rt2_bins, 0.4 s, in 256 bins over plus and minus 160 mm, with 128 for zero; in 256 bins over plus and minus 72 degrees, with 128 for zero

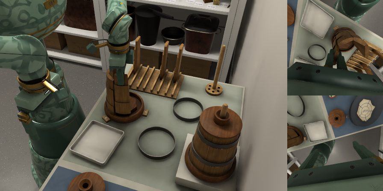R 300 -292 253, -1 0 -100, 0 -100 0, 110. L 368 -7 187, 1 -3 -100, -29 96 -4, 11. Base. Camera 713 -644 796, -28 67 -69, 93 38 0

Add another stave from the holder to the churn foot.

0 128 128 128 128 128 128 0 126 128 124 127 128 128 254 128 128 128
